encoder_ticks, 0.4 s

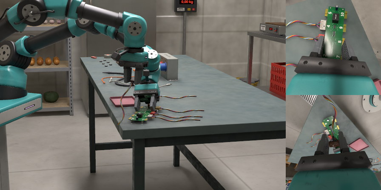R joints -14 55 56 -19 77 -64, 781 -150 160, -4 0 -100, -99 10 4, 29. L joints -11 64 61 42 47 74, 785 -35 28, 15 -78 -61, -99 -10 -12, 51. Camera 1399 -1726 487, -34 92 -22, 94 35 1
1890,2676,2690,1828,2921,1320,29,1926,2778,2738,2523,2584,2892,51

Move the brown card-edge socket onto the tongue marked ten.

1895,2711,2647,1861,3077,1870,18,1926,2783,2736,2522,2584,2891,38
